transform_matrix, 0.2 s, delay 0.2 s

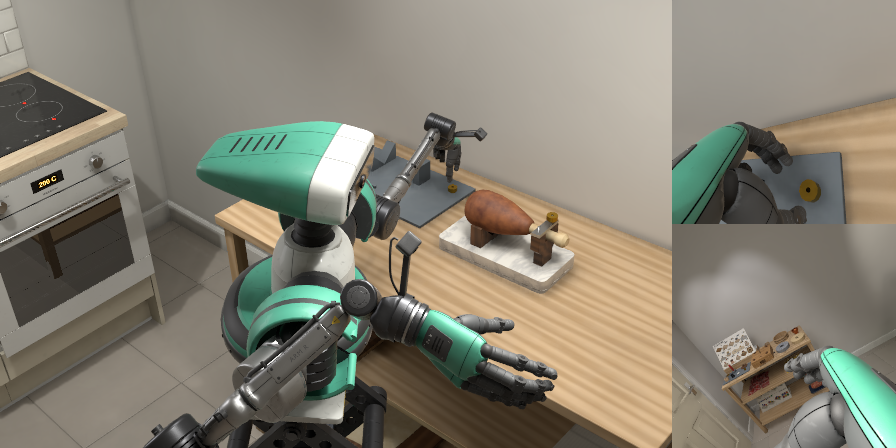R 347 -399 534, 88 28 -38, 34 -94 8, 96, tips 15 -12 123, 21 106 124, 4 106 125, -13 107 122, -28 104 102. L 299 819 76, 0 0 -100, -19 -98 0, 43, tips 15 -18 124, 23 -76 126, 6 -76 126, -10 -40 66, -21 -39 59. Base. Camera 213 -1267 1325, -10 82 -56, 100 7 -6
right matrix: 0.330 0.335 0.882 0.347 0.195 -0.939 0.284 -0.399 0.924 0.079 -0.375 0.534; gripper: 0.096; thumb: 0.015 -0.012 0.123; index: 0.021 0.106 0.124; middle: 0.004 0.106 0.125; ring: -0.013 0.107 0.122; little: -0.028 0.104 0.102
left matrix: 0.981 -0.193 0.001 0.299 -0.193 -0.981 0.000 0.819 0.001 0.000 -1.000 0.076; gripper: 0.043; thumb: 0.015 -0.018 0.124; index: 0.023 -0.076 0.126; middle: 0.006 -0.076 0.126; ring: -0.010 -0.040 0.066; little: -0.021 -0.039 0.059
base: 0.000 0.000 0.000

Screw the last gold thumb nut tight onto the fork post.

left matrix: 0.981 -0.193 -0.001 0.301 -0.193 -0.981 0.003 0.819 -0.001 -0.003 -1.000 0.063; thumb: 0.015 -0.018 0.125; ring: -0.010 -0.040 0.065; little: -0.021 -0.039 0.060
